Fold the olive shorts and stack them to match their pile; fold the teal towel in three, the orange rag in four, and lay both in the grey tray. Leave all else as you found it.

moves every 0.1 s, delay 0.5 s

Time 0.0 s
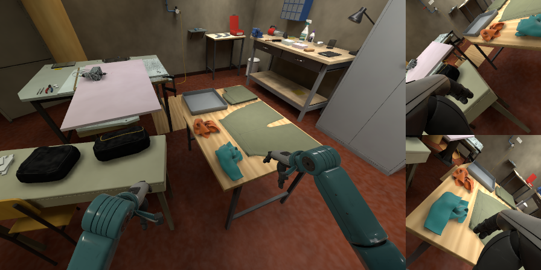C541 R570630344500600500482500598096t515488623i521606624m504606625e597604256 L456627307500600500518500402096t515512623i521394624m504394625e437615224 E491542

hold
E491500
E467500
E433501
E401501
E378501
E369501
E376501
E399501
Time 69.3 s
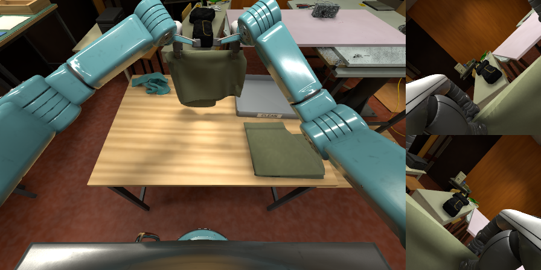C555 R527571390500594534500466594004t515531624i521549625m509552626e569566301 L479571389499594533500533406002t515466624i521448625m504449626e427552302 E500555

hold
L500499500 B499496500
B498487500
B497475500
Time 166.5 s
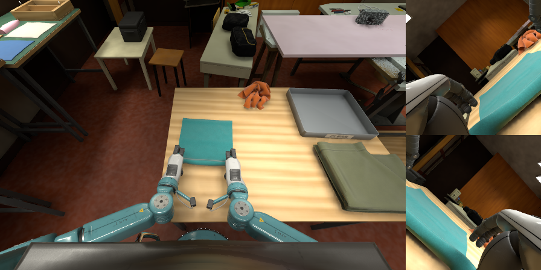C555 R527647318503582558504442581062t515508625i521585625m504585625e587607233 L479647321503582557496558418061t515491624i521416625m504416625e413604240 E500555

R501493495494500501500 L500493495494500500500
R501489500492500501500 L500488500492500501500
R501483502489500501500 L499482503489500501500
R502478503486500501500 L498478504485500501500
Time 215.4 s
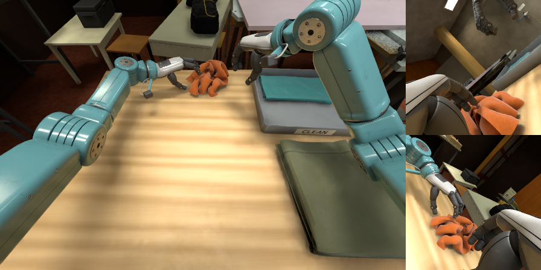C555 R530568353492598516453482586045t515517624i521577625m504577625e591567289 L489594383557577529431564465065t515493625i521414625m504414625e438566293 E500555

L509501497
L508501495
L507499494
L505497494
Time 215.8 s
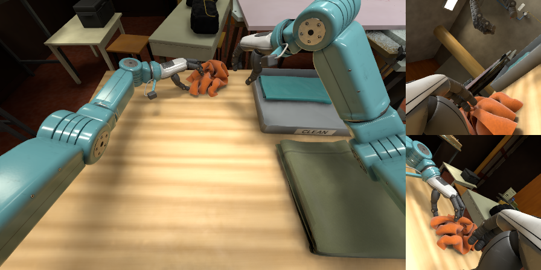C555 R530568353492598516453482586045t515517624i521577625m504577625e591567289 L492595383557577529432564465065t515493625i521414625m504414625e440565294 E500555

L503493495
L501492495
L500491496
L500493497
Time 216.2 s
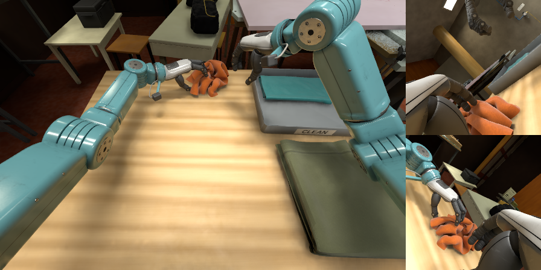C555 R530568353492598516453482586045t515517624i521577625m504577625e591567289 L496595381557577529431564465065t515493625i521414625m504414625e440569292 E500555

L500494499
L500495500
L500497500
hold
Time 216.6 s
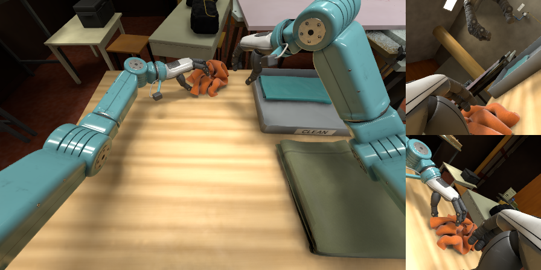C555 R530568353492598516453482586045t515517624i521577625m504577625e591567289 L497592379557577529431564465065t515493625i521414625m504414625e438572290 E500555

hold
hold
L500502499
L501505499
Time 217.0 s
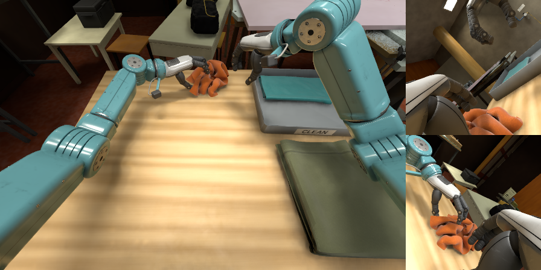C555 R530568353492598516453482586045t515517624i521577625m504577625e591567289 L497590379557577529431564465065t515493625i521414625m504414625e437572290 E500555

L502506499
L503505498
L503505497
L503504497
hold
L501501500
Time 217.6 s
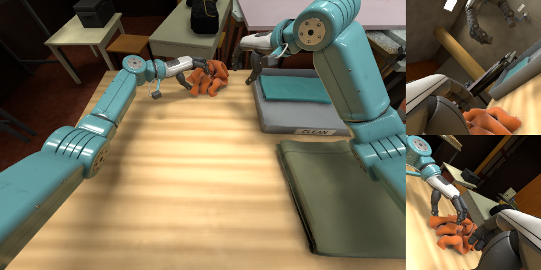C555 R530568353492598516453482586045t515517624i521577625m504577625e591567289 L497592378557577529431564465065t515493625i521414625m504414625e437573289 E500555

hold
hold
hold
hold
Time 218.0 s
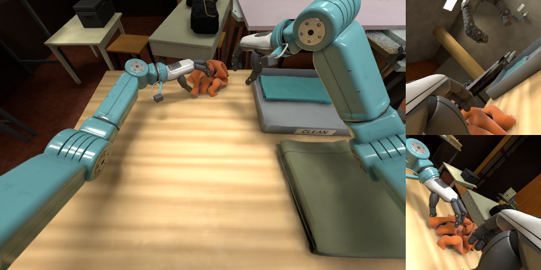C555 R530568353492598516453482586045t515517624i521577625m504577625e591567289 L498593377557577529431564465065t515493625i521414625m504414625e438574289 E500555

L499500499t500495500i500506500m500505500
L498501499
L498503499t500495500i500506500m500505500
L498503499t500496500i500505500m500505500
L498502499t500496500i500505500m500505500
L497502499t500496500i500505500m500505500
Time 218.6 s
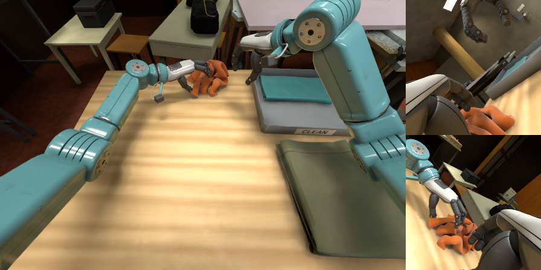C555 R530568353492598516453482586045t515517624i521577625m504577625e591567289 L498593377557577529431564465063t515492625i521415625m504414625e438574289 E500555

L497502499t500496500i500504500m500505500
L498502499t500496500i500505500m500505500
L498502499t500496500i500504500m500505500
L498503499t500496500i500504500m500505500
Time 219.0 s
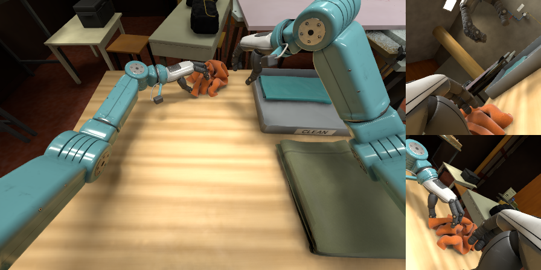C555 R530568353492598516453482586045t515517624i521577625m504577625e591567289 L497594377557577529431564465050t515487625i521422625m504421625e437575288 E500555

L498502499t500495500i500504500m500505500
L498502499t500495500i500504500m500505500
L498502499t500495500i500504500m500505500
L497502499t500495500i500504500m500505500
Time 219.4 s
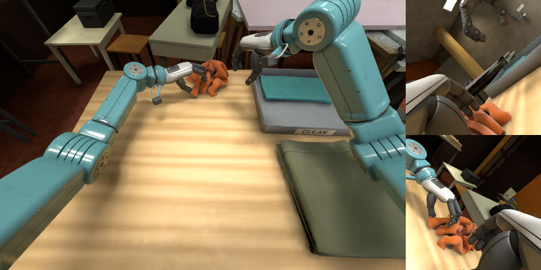C555 R530568353492598516453482586045t515517624i521577625m504577625e591567289 L496595376557577529431564465039t515482625i521428625m504427625e437576288 E500555

L497502499t500495500i500504500m500505500
L498502499t500495500i500504500m500505500
L498502499t500495500i500504500m500505500
L498502499t500495500i500504500m500505500
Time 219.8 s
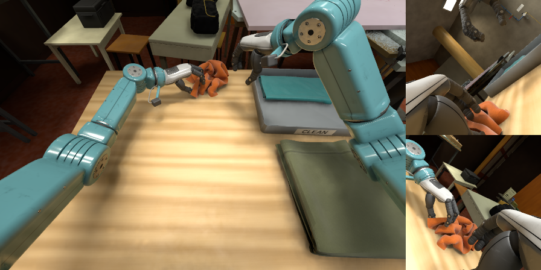C555 R530568353492598516453482586045t515517624i521577625m504577625e591567289 L495596376557577529431564465029t515477625i521433625m504433625e436576287 E500555

L498502499t500494500i500504500m500505500
L498502499t500494500i500505500m500505500
L498502499t500494500i500505500m500505500
L498502499t499494500i500505500m500505500
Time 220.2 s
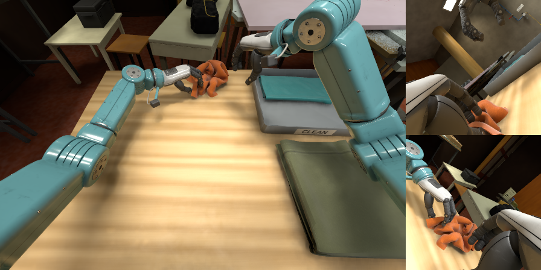C555 R530568353492598516453482586045t515517624i521577625m504577625e591567289 L494597375557577529431564465018t516471625i521438625m504439625e435577287 E500555

Lt499494500i500505500m500505500
Lt500494500i500505500m500506500
Lt500492499i500506499m500506499
Lt500496499i500508499
